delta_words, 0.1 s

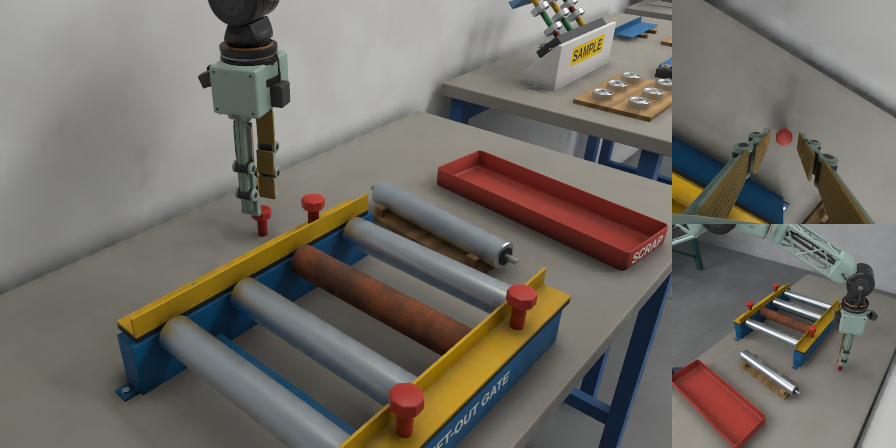R -138 526 997, 0 100 0, 35 0 94, 54. Base. Camera 611, 0 51 86, 100 1 0

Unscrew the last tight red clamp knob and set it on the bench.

R right 1 up 46 near 1 cw 20 B500500500
